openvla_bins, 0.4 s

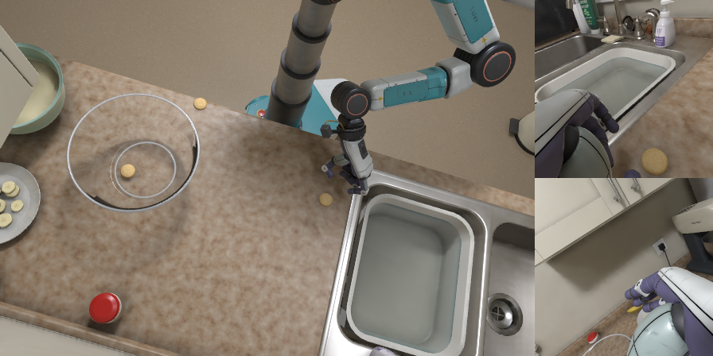R -346 -438 696, 43 90 9, -85 44 -29, 93, tips 15 -10 122, 21 103 119, 4 105 123, -13 105 119, -28 101 98. L 176 18 970, -39 59 71, -74 -66 14, 25, tips 16 -17 106, 16 -79 105, 7 -36 86, -8 -31 79, -18 -32 70. Camera 950, 11 -32 -94

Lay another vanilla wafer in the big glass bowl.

128 128 128 128 128 128 255 128 128 128 128 128 128 128 128 128 128 128 128 128 128 128 113 150 142 128 128 128 69 128 128 128 128 128 128 128 128 128 128 128 128 128 128 128
